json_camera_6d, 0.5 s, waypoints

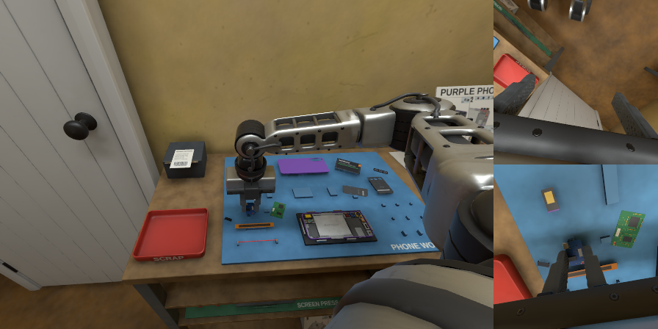R 9 110 550, 0 77 64, 100 -3 3, 22. L -272 106 141, 0 77 64, -82 37 -44, 110. Base. Head -35 39. Camera 477, 0 -77 -64
{"right": {"position": [0.009, 0.110, 0.550], "rotation": [-0.047, -0.639, 0.767, 0.999, -0.032, 0.035], "gripper": 0.022}, "left": {"position": [-0.272, 0.106, 0.141], "rotation": [0.574, 0.521, -0.632, -0.819, 0.365, -0.443], "gripper": 0.110}, "base": [0.000, 0.000, 0.000], "head": [-0.611, 0.689]}

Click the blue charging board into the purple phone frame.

{"right": {"position": [0.108, 0.121, 0.506], "rotation": [-0.047, -0.634, 0.772, 0.999, -0.032, 0.035], "gripper": 0.018}, "left": {"position": [-0.272, 0.105, 0.141], "rotation": [0.574, 0.521, -0.632, -0.819, 0.365, -0.443], "gripper": 0.110}, "base": [0.000, 0.000, 0.000], "head": [-0.609, 0.689]}
